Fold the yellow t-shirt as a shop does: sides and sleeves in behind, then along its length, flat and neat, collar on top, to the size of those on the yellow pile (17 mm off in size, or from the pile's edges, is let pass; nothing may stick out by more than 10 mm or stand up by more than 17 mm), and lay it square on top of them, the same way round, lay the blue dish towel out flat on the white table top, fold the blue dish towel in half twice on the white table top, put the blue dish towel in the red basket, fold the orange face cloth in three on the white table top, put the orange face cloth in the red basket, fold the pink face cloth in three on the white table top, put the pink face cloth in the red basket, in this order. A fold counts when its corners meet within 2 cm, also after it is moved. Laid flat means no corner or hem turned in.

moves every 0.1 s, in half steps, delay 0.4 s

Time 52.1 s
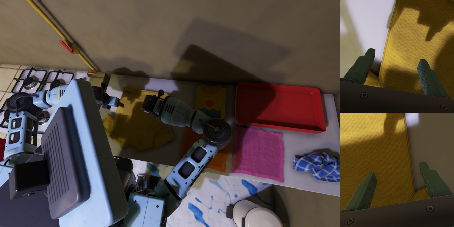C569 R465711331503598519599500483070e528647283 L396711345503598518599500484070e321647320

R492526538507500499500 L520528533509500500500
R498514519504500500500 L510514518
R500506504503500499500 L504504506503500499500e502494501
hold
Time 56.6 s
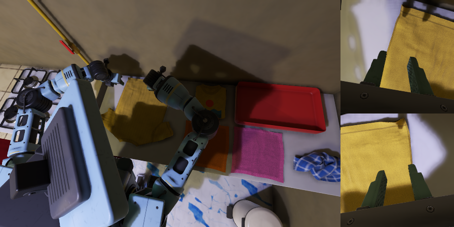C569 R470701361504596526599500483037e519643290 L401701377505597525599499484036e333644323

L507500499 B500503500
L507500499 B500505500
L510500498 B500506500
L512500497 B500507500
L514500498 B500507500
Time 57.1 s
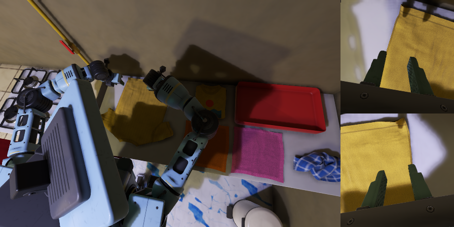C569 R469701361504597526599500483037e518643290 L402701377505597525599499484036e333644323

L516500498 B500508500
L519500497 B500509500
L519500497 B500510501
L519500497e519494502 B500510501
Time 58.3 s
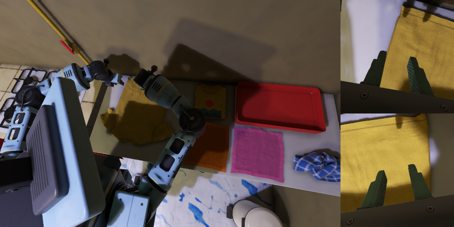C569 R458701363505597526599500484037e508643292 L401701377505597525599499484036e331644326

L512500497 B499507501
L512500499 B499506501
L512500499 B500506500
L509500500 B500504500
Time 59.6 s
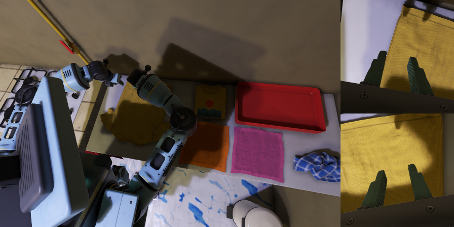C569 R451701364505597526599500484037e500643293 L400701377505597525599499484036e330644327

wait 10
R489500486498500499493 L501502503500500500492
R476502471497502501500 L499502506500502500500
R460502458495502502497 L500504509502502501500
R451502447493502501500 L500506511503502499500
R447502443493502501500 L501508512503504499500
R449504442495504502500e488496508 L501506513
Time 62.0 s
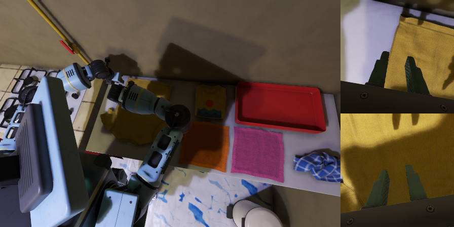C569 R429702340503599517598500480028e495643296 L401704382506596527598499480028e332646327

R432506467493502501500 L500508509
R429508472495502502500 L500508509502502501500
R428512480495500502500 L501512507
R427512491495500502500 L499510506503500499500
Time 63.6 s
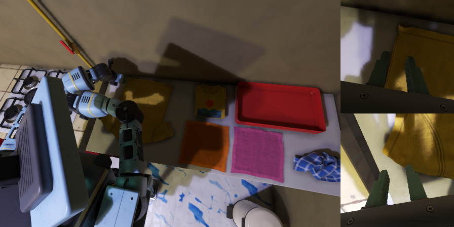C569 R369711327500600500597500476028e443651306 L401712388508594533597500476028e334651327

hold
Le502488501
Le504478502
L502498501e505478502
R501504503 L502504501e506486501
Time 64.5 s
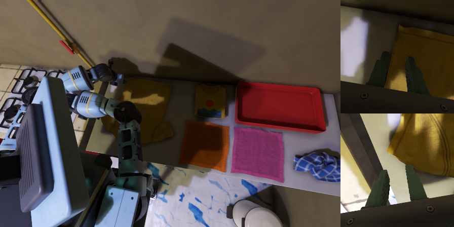C569 R367711327500600500597500476028e441652306 L401712388508594533597500476028e334648327

R506536516 L508530501497500501500
R505534513 L507528499497500501500
R504524511 L506518501497500501500
R501514507 L504512500
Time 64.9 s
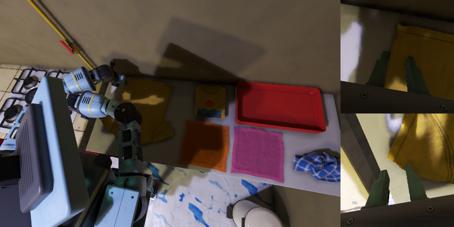C569 R368716329500600500597500476028e441654305 L403716388508594532597500476028e336650327

R501506503
hold
hold
hold
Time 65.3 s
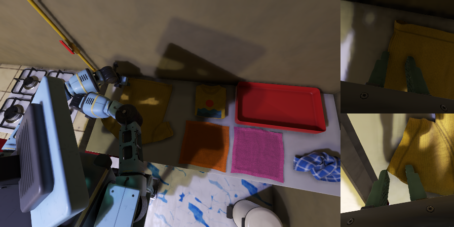C569 R369722332500600500597500476028e440657305 L404721388507595530597500476028e340653326

R500502500 L501502503
R500504500 L501506503
R500506500 L502508501
R500506500 L500506500
R500506500 L499506502
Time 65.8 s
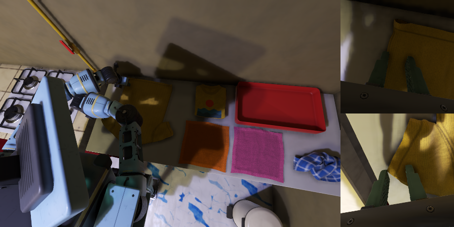C569 R369723332500600500597500476028e440658305 L404722388507595530597500476028e340654326

R500506500 L501506503
R500508500 L501506503
R500508500 L501506503
R500506500 L500506500
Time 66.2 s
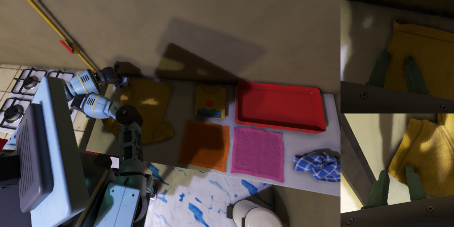C569 R369724332500600500597500476028e440659305 L404723388507595530597500476028e341654326

R500508500 L500508500
hold
R500506500
hold
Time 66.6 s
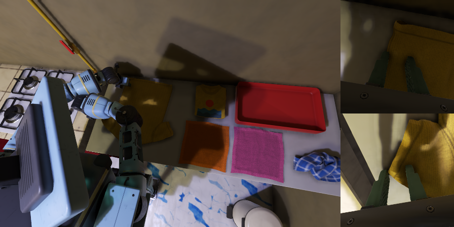C569 R369725332500600500597500476028e440659304 L404724389507595530597500476028e342655325

hold
R500506500500500500497 L500506500500500500497
R500506500500500500496
R500506500499500502508 L499508502500500500497
R499506502499500502497
L497508501499500502497
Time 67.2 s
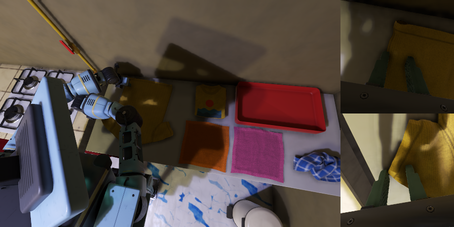C569 R369725332500600500597500476028e440659304 L404724389508595530597500476028e342655325

hold
R500506500500500500497 L497508501499500502497
hold
R500506500500500500497 L498508499499500502497
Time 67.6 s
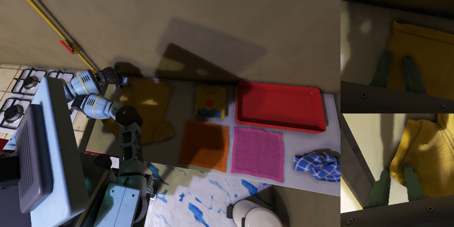C569 R369725332500600500597500476021e440659304 L405724389508595530597499476020e342655325

hold
R499506502499500502497 L497508501500500500497
hold
R500506500500500500497 L497508501499500502497
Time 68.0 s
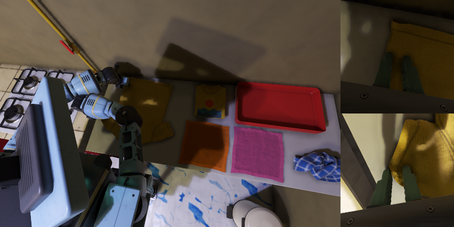C569 R369725332500600500597500476019e440659304 L405724389508595530597500476017e342655325

hold
R500506500499500502497 L498508499499500502497
hold
R500508500500500500497
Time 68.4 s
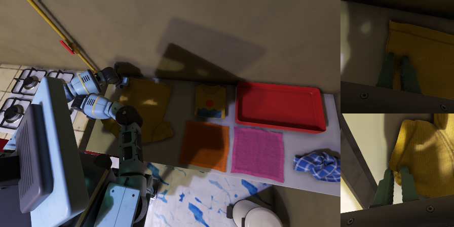C569 R369725332500600500597500476011e440659304 L405724389508595530597499476008e342655325

hold
R499506502
hold
R500506500 L497510501
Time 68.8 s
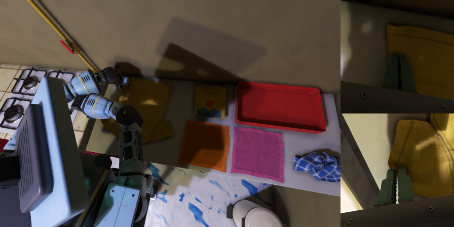C569 R369725332500600500597500476005e440659304 L405724389508595530597500476002e342655325

R500506500497500501508
L498508499
R500508500
R500508500500500500500
R500506500
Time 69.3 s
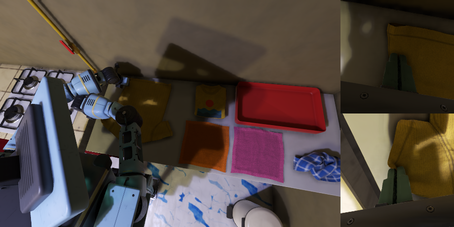C569 R369725332500600501597500476003e440659304 L405724389508595530597500476002e342655325

hold
L500510500
hold
L498508499
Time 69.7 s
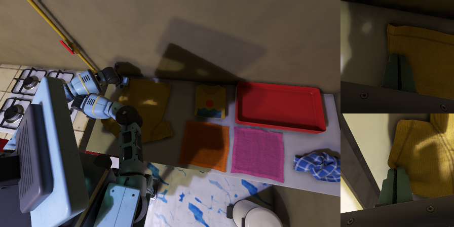C569 R369725332500600500597500476003e440659304 L405724389508595530597500476002e342655325

R500508500
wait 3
R503496499499500502504 L500502500500498500497
R503484497500500504500 L500494500
R508472497503500512500 L502486501
R512462492505500518500 L504478500500500500504
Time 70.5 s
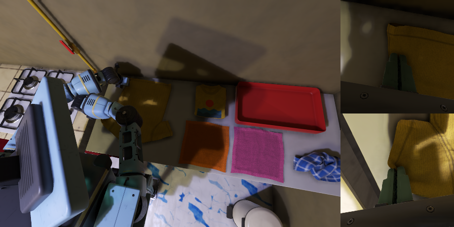C569 R369725332500600500597500477003e440659304 L405724389508595530597500476002e342655325

R518460489504500520500 L507478499499500502500
R521462488503500519500 L507482499
R525466489503500519500 L507486499499500502500
R528468491503500517500 L507488499501500503500
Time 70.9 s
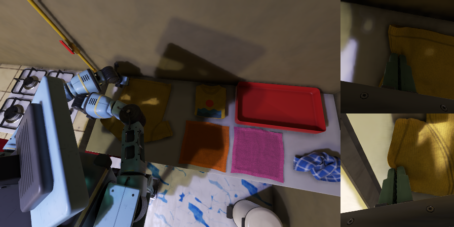C569 R370721331494600502597506477003e444659305 L405722389507595530597500477002e342655325

R528468491504500515500e559494496 L507490499500500504500
R529470489502500514500e558494493 L508490497500500504500
R532472488502500514500e561496490 L508492497500500504500
R535476490502500514500e563498487 L507492499503500503500
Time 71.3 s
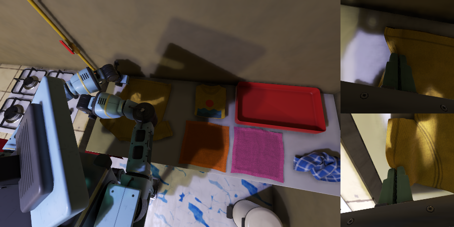C569 R375713329480598505595521477003e458657306 L406718389506595530597501477002e343653326

R537480490502500514500 L507494499503500503500
R537482490501500512500 L510492498500500504500
R538484489501500512500 L510494498500500504500
R541486488501500512500 L510494498501500503500
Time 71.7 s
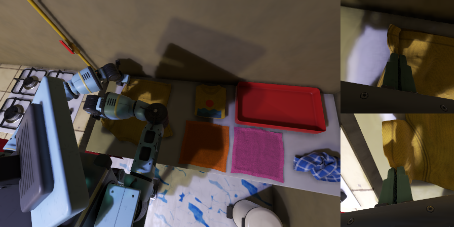C569 R382706326470595508592531478003e471656304 L408716388503595530597504477002e346651325

R543488488502500510500 L508496497500498504500
R540488489502500510500 L510496498500500504500
R530492492503500508500 L510496498501500503500
R520494494502500505500 L504498500501500503500
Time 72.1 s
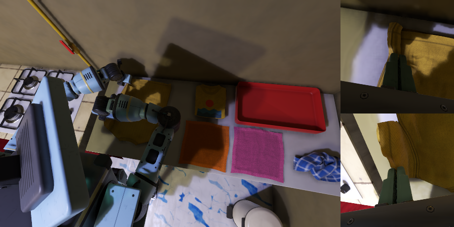C569 R390702324461592509589540478003e484657300 L410715388500595531597507477002e349650325

R510498498
R504500500
hold
hold
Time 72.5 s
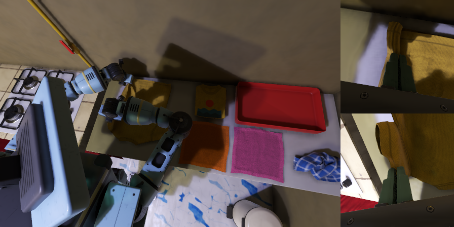C569 R397700322455589511586546479003e495658295 L412714387498595532597510477002e352650324

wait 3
R500500500499500502500
R497500501 L498500499 B500499500
R495500502 L496500500 B500498500
R491500500 L493500501 B500496500
R488500501 L490500502 B500494500
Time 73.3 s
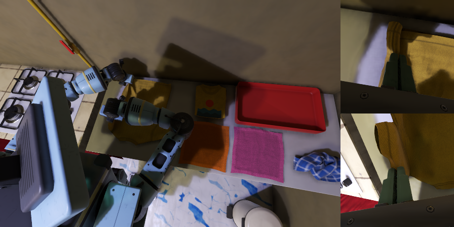C569 R398700321455588511586547479003e497659294 L412714387497595532597511477002e353650324

R486500502 L486500502 B500493500
R486500502 L483500503 B500492500
R479500502 L479500504 B500490500
R477500503e479492512 L477500503 B501488500
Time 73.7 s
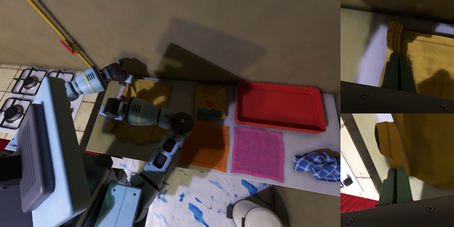C569 R398700321454588511586547479003e497659294 L412714387497595532597510477002e353650324

R477500503 L477500503 B501487500
R474500504 L474500504 B500487500
R472500505 L470500504e472490505 B500486500
R468498503 L468500503 B500485500
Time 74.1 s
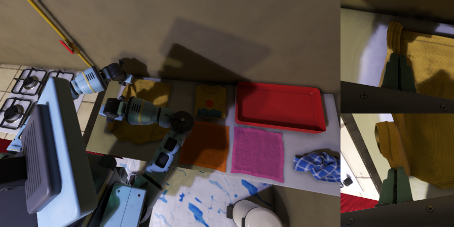C569 R398700321454588511586547479003e497659295 L411714387497595532597510477002e352650324

R470500504 L470500504 B500484500
R470502504 L470502504 B500484500
R467500505 L467500505 B501484500
R465500504 L464500506 B501483500
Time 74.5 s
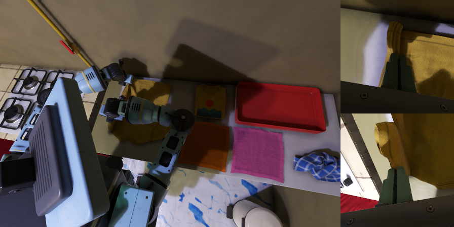C569 R398700322454588511586547479003e497658297 L411714387497595532597510477002e352649325

R467500505 L467500505 B500483500
R468500503 L470500504 B500484500
R468498503 L470498504 B500484500
R468500503 L467500505 B501484500
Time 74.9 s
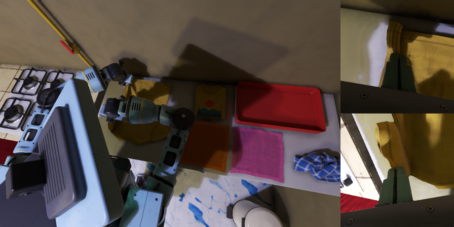C569 R398700322454588511586547479003e498658299 L411714387497595532597510477002e352648324

R472500505 L470502504 B501485500
R474500504 L474502504 B500486500
R474500504 L474500504e480492500 B500487500
R475498502e478492505 L475498502 B500488500
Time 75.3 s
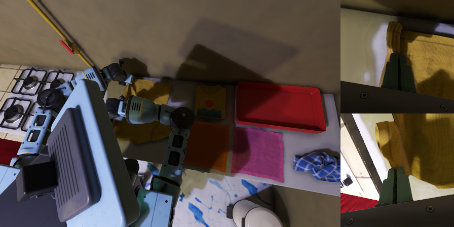C569 R398700321454588511586547479003e498659300 L411714387497595532597510477002e353648324

R479498504 L479500504 B500490500
R481500503 L483500503 B500491500
R484502502 L484502502 B500492500
R488500501 L487500501 B500494501
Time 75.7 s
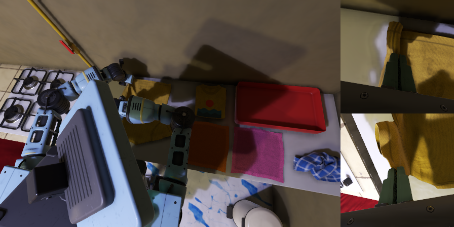C569 R398700321454588511586547479003e498659300 L412714387497595532597511477002e354647323

R491500500 L491500500 B501495500
R493500501 L493500501
B500499500
hold
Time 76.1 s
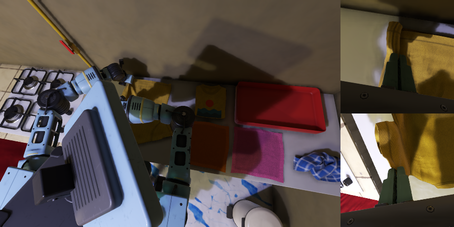C569 R398700321454588511586547479003e498658300 L412714387497595532597511477002e355647322

hold
hold
hold
hold
